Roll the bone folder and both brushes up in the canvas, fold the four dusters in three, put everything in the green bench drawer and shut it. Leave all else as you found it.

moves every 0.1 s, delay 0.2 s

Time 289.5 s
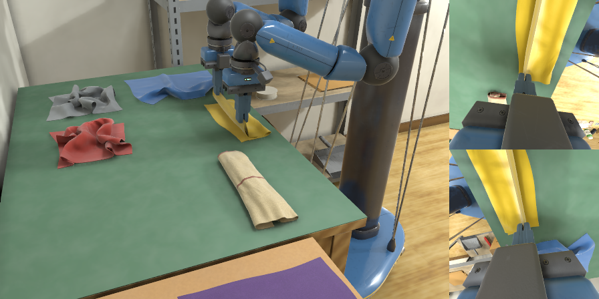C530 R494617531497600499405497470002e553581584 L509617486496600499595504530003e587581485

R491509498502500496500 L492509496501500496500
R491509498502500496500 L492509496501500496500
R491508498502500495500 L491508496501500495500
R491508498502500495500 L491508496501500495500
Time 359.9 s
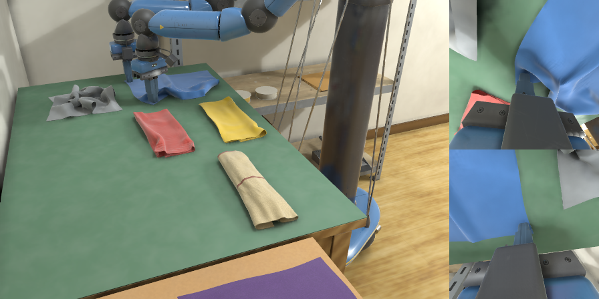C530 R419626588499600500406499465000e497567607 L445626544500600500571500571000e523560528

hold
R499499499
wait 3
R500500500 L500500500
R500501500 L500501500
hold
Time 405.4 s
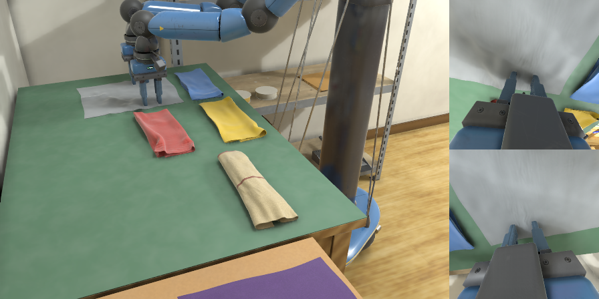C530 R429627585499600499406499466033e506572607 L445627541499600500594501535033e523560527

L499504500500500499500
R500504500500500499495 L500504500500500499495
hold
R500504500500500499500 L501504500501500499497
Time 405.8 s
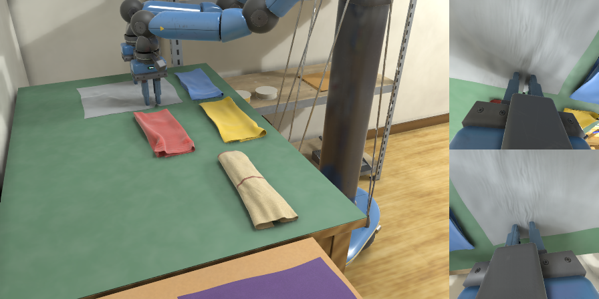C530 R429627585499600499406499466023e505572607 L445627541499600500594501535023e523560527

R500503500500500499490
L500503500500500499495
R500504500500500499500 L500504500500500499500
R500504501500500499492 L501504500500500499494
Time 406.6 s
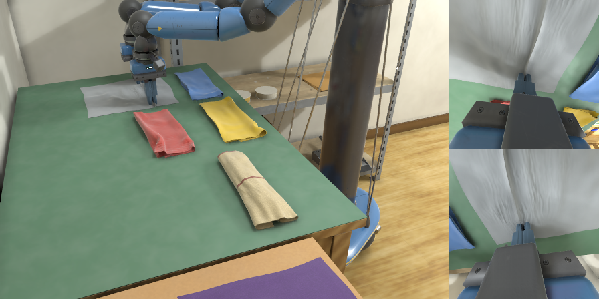C530 R429627585501600500406501466005e505571607 L445627541501600500594499534003e522559527

hold
R499496500500499501500 L499496499500500501500
R497489500499499502500 L498489499499500502500
R496484500499500502495 L496484498499500503500
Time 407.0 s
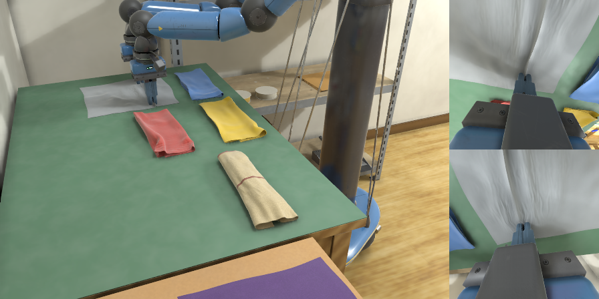C530 R429627585500600500406500466004e505571607 L445627541501600500594499534003e522559527

R497482500499500502500 L496482498499500503500
R496482499499500503500 L497482498499500503500
R495483498499500503500 L496483498499500503500
R493484498499500503500 L494484497499500502500
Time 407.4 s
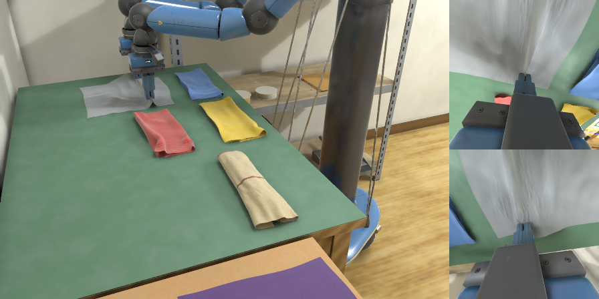C530 R427621585497600499406497465003e505572607 L443621540497600499594503534003e524561527

R492484498499500503500 L493484497498500503500
R492484498499500503500 L492484496498500503500
R491484498499500503500 L492484496499500503500
R491485497499500503500 L491484496499500503500
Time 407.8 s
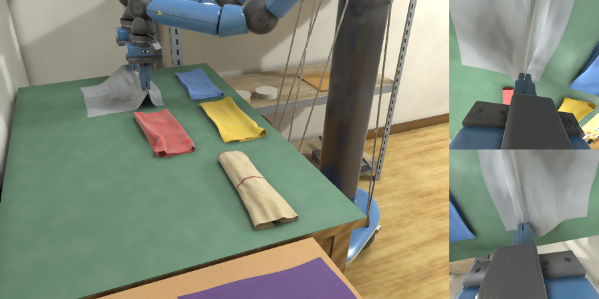C530 R424614584493600497407492465002e504571607 L441614539492600497594508534003e524560527

R491485497499500503500 L491485496499500503500
R489486497499500503500 L490486495499500503500
R489488497499500503500 L490488495499500502500
R494493498 L494493497499500501500
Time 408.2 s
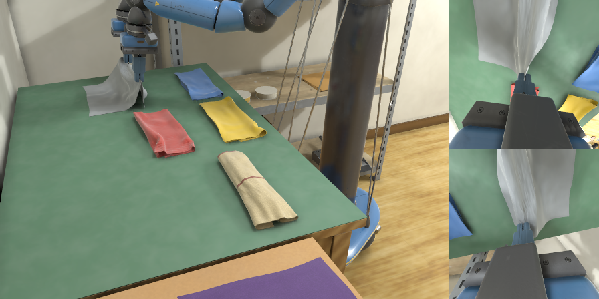C530 R421608582489599495407488465002e501570606 L437608538488599496593512534003e522559527

R498497500
hold
hold
hold
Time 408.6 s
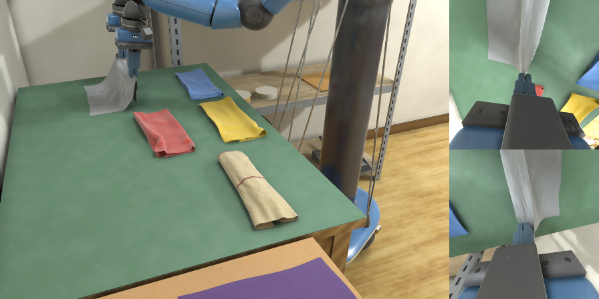C530 R417604581486599494407485465002e499569606 L434604536486599495593515534003e520558527

R500500500
hold
L500499499
hold
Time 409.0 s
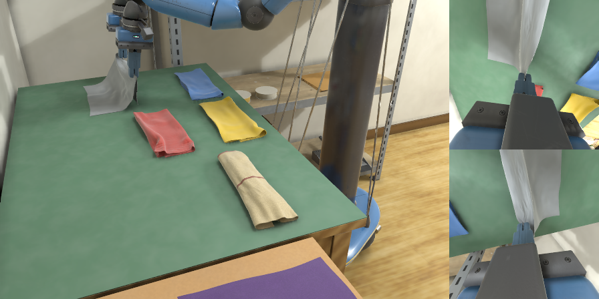C530 R417604581486599494407485465002e499569606 L434604536486599495593515534003e520558527

hold
hold
hold
hold
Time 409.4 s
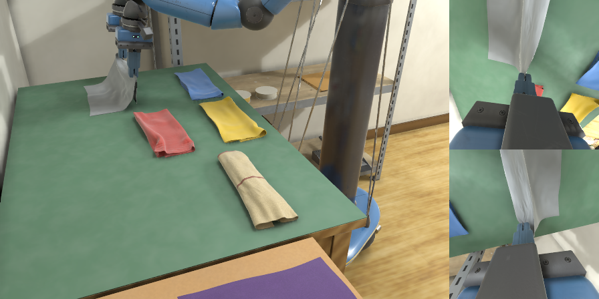C530 R417604581486599494407485465002e499569606 L434603536486599495593515534003e520558527

hold
hold
hold
hold
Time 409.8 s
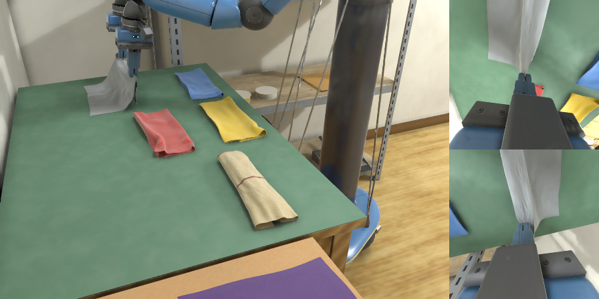C530 R417604581486599494407485465002e499569606 L434603536486599495593515534003e520558527

hold
hold
hold
hold
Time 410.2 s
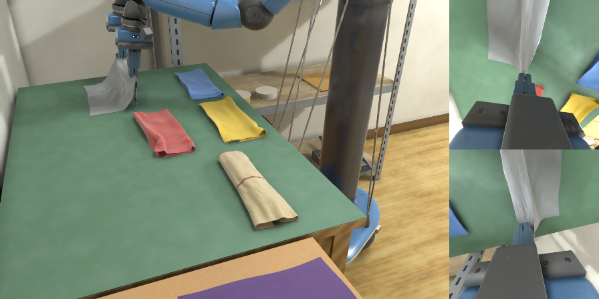C530 R417604581486599494407485465002e499569606 L434603536486599495593515534003e520558527

hold
hold
hold
hold
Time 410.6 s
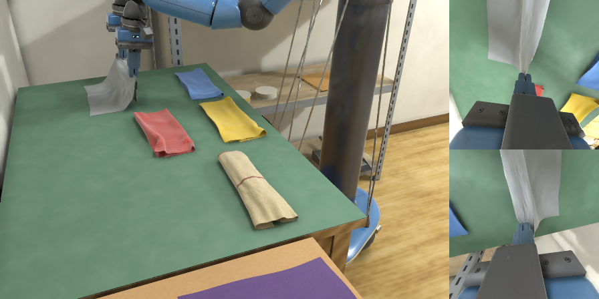C530 R417604581486599494407485465002e499569606 L434603536486599495593515534003e520558527

hold
R503505502500501501500 L503505501
R506509503 L506510502499500501500
R507510503 L508511502
R508509504 L509509503
R509509504 L510508503
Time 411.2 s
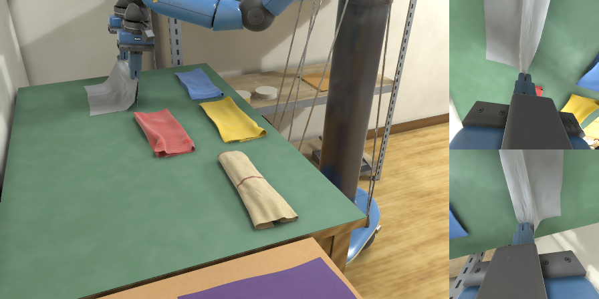C530 R419606582485599494407484466002e501570606 L435606537485599495593516534003e522559527

R510508504 L510508503
R511507504 L511508504
R511507505 L511507504
R511507505 L512507504
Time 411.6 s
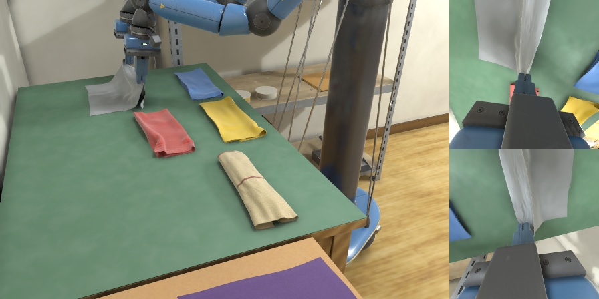C530 R422610583485599494407484466002e506572608 L439610538485599494593516534003e526562527

R511508505 L511508504
R510508504 L511508504
R510508504501501501500 L510508504
R510508504 L510508504500500501500
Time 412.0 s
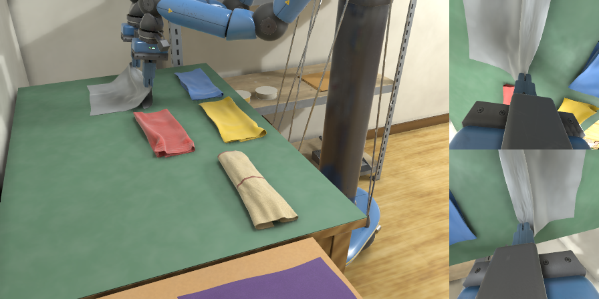C530 R427613585485599494407484466002e511574609 L444613540485599494593516534003e530565527

R510508504500500501500 L510509504
R510508504 L510508504
R510509504 L510508503499500500500
R509508504 L510508503
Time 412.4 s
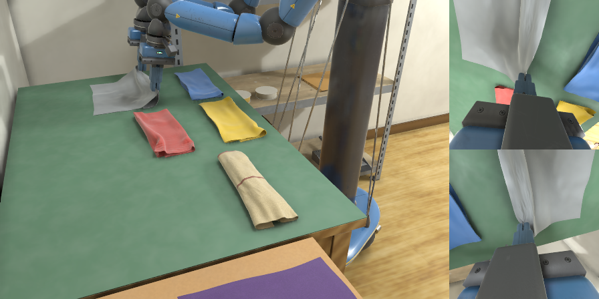C530 R431617586484599495407483467002e516576611 L448617541484599494593517534003e535568527

R510508504500500501500 L510509504
R510508504 L510508504500500501500
R510509504 L510508504
R509508504 L510508504
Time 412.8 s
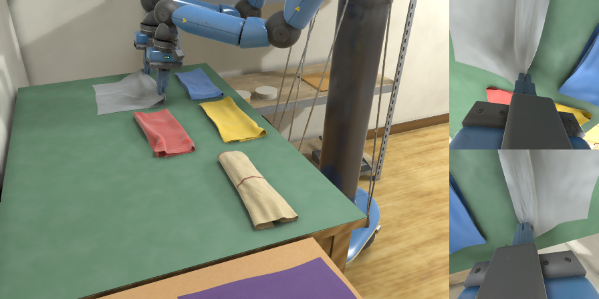C530 R436620588483598494407482467002e521578612 L452621543484599494593517534003e539570527

R509508504 L509507503
R506504502 L506505502
hold
R500500500
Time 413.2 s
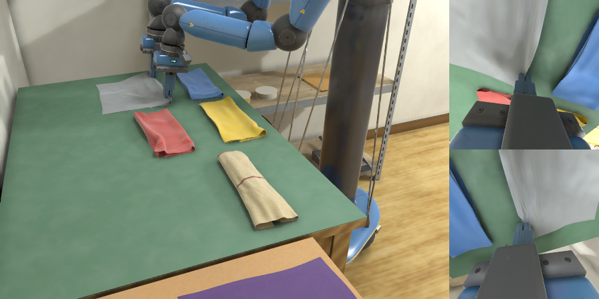C530 R440624589483598494407482467002e526579614 L456624545483598494592518534003e543572527

hold
R500500500500500499510 L500500499500500499507
R501501501501500497508 L501500500501500497500
R501501501502500495516 L502500501502500495515
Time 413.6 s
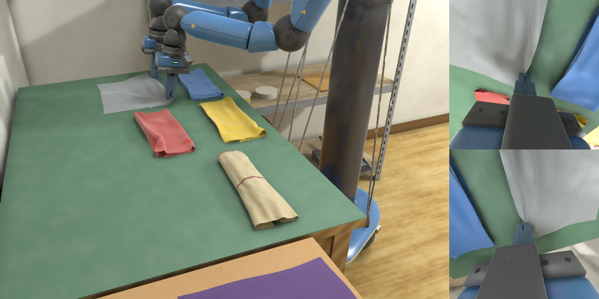C530 R441624590483598494407482467002e527579614 L457625545483598494592518534003e544573527

R501501501503500493500 L502500501502500493500
R502501501503499493508 L502501501502500493517
R506501502502499493500 L505501502503500493500
R509500503502500494500 L509500503503500493500
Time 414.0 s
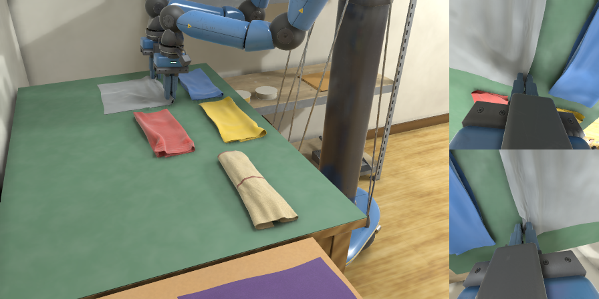C530 R441625590490599497406490466017e523578613 L458625545490599496593511534015e541571527

R510500504502500495500 L511500503502500495500
R510500504502500496500 L511500503501500496500
R510500505501500496500 L511500504501500497500
R509499504501500497503 L509498503501500497503
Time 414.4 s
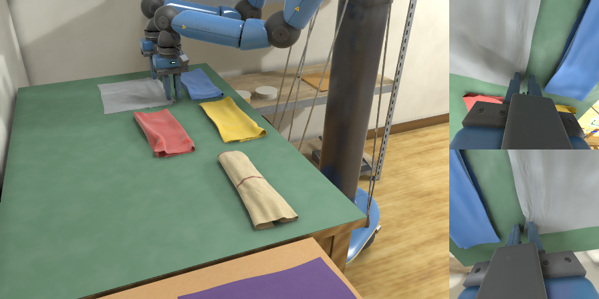C530 R443625591498600500406498466019e521578612 L460625546499600499594501534020e539570527

R505492502500500500500 L505492501500500499500
R501486500499500502505 L500486500500500501505
R498485499 L498486500500500502500
R496489498500500502503 L496488498499500502507
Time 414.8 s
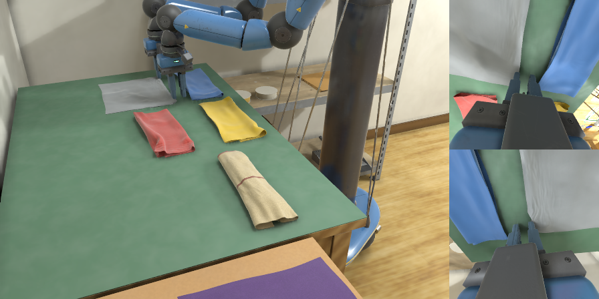C530 R447625593503600501406503466019e522578613 L464625547503600501594497534020e540571527

R489492496 L489492496
R482495493500500501503 L481495494500500501503
R474497489 L473497492500500501500
R469497486499500500503 L468498490
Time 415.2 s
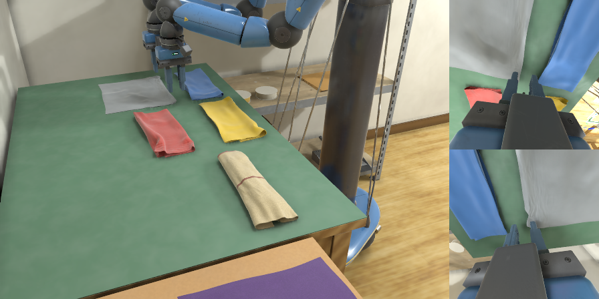C530 R445619592500600500406500466027e520578612 L462619546500600500594500534027e538570527

R466497486 L466497488
R467498486500500501500 L467498489500500501504
R473499488 L472499490
R479501491 L478501492
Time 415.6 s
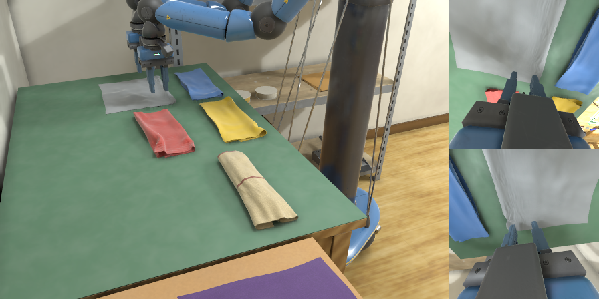C530 R434618587500600500406500466033e508573608 L450618543500600500594500534030e527563527

R483506493500500500500 L482506493500500500500
R486510495500500499500 L486510495500500499500
R492508497 L492507497
hold
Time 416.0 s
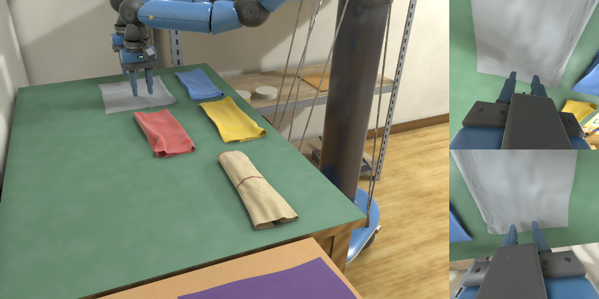C530 R422619582500600500406500466033e498568605 L438619539500600500594500534034e517554527

hold
hold
hold
hold
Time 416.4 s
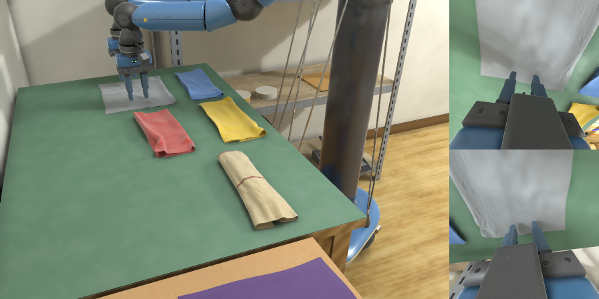C530 R420621582500600500406500466033e496566604 L435621538500600500594500534034e514551527

R501505501500501500500 L500505501500501500500
R502509502 L500510501
R503511502500502500500 L500512501500502501500
R502509501500502501500 L501511501
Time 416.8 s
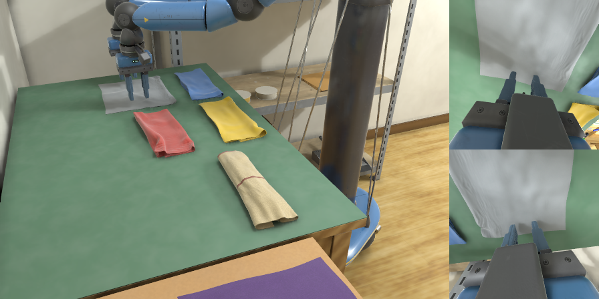C530 R420621582500600500406500466033e497567604 L436621538500600500594500534034e514551527

R501506501
L500501500
hold
L500500500
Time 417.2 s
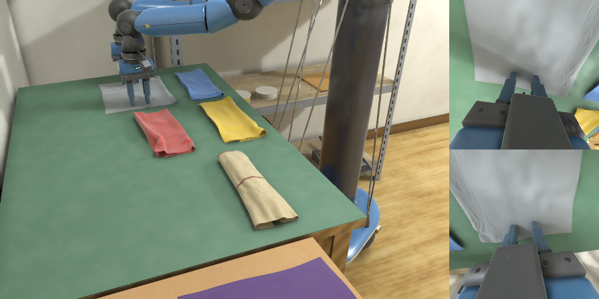C530 R421626582499600500405500468033e498567605 L436626538500600500595500532034e514551527

hold
R501500500 L500501500
R501501500 L500503500
L500503500
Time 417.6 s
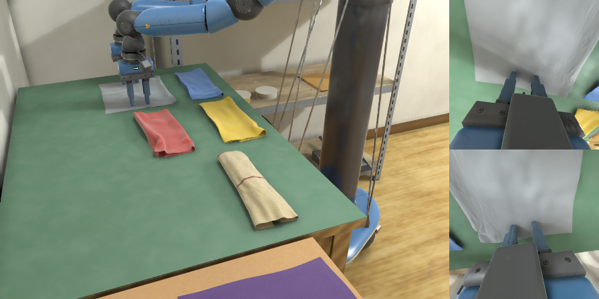C530 R421626582499600500405500468033e498568605 L436626538499600500595501532034e514551527

R500501500 L501503500
R500502500
R500501500500500500497 L500503500500500500496
R500501500500500499500 L500504500500500499500
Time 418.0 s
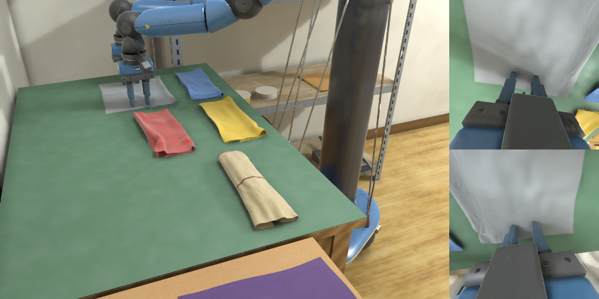C530 R421627582499600500405499468033e498568605 L436627538499600500595501532034e513551527

R499502500500500498494 L501503500500500499493
R499502500 L500503500500500499494
R499502500500500499495 L500503499501500499494
R499503500500500499500
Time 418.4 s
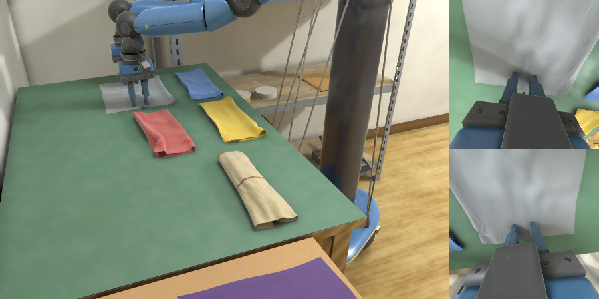C530 R421627582501600500405501468027e497567605 L436627538501600500595499532028e512549527

R499503500501500499497 L500504499500500499497
R500502500501500498500
R500502500500500498495 L500504500500500499495
R499503500 L500504500501500498500
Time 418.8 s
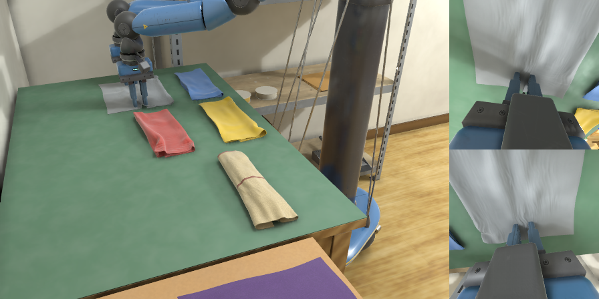C530 R421627583503600501405503468020e496566605 L436627538502600501595498532020e511548527

R500503500500500499497 L501504500501500498497
R500503500501500498500
R500503500501500498493 L501504500500500499494
R500504500500500500494 L501504500500500499494
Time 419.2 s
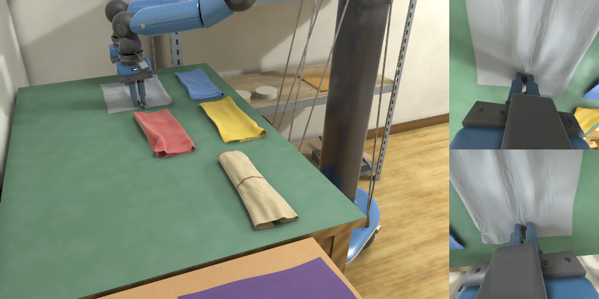C530 R421627582504600501405504468013e495566604 L436627538504600501595496532013e509546527

R501503500499500501495 L502503500500500500500
L502504500500500500495
hold
hold
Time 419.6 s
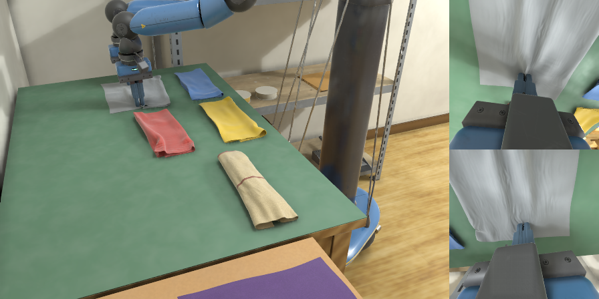C530 R421627582504600501405504468002e495566604 L436627538503600501595496532005e509546527

hold
hold
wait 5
R500496500500501501500
R502492501500502502513
